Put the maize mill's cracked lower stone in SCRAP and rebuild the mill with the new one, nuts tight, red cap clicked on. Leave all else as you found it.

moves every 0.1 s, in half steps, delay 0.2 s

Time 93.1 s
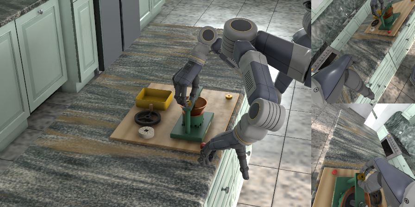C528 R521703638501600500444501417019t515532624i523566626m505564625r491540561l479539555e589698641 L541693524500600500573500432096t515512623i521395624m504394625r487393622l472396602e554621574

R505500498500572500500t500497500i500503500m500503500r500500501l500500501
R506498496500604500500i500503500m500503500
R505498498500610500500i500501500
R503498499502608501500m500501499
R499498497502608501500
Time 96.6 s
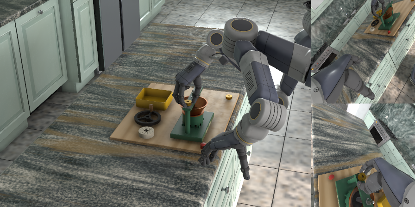C528 R522703637501600499403501476028t515527624i524570626m506570625r490541558l478541552e600704635 L542693523500600500573500432096t515512623i521395624m504394625r487393622l472396602e554621574

R500498496502608501500r500500502l500500503
R500500496500608500500t500499500r500500502
R501500498500608500500t500504500i500494500m500495500r500500505l501500503
R501498498501608498500
R501498498501588498500i500494500m500495500e456466449
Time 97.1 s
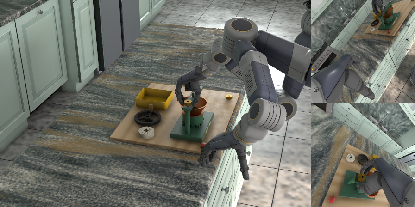C528 R522703637499600499430500572028t515525624i524568626m506569625r490540563l479539557e599703627 L541693523500600500573500432096t515512623i521395624m504394625r487393622l472396602e554621574

R503500499501508498500t500503500i500499499m500497500
R504500500500428500500t501505499i500496499m500498499r500501499
R506500502500396500500t501510498i499493498m500495498r500500497l500500498
R506498502500390500500t501514496i499490497m500493497
R504498500500392500500t500512496i498489497r500500497l501500497
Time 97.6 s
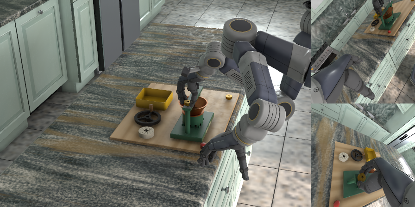C528 R522703637500600500423501564021t516530624i524566626m506564625r490540565l479539559e601703626 L541693523500600500573500432096t515512623i521395624m504394625r487393622l472396602e554621574

R501498498499392502500r500500497
R501498498499390502500t494510497r500500497l501501498
R504498502500390500500t492511496r500500497l500500498
R504498502498390499500m501496498r500500497l500500498
R503498497498390499500t496508498i499493498m501498499r500500498l500500499
